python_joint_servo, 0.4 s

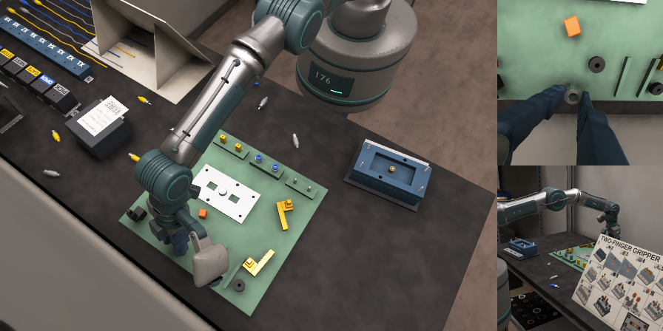R joints 6 72 37 7 59 7, 851 -58 44, 22 8 -97, 25 96 13, 25. Torso joints 220. Base. Camera 948 195 810, -41 -27 -87, -53 85 -1
arm.servo_j([0.101, 1.256, 0.646, 0.119, 1.024, 0.115])
arm.gripper.move(0.025)
torso.move(0.220)
base.move(0.000, 0.000, 0.000)

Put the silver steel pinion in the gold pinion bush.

arm.servo_j([0.035, 0.955, 1.175, 0.145, 0.804, 0.080])
arm.gripper.move(0.016)
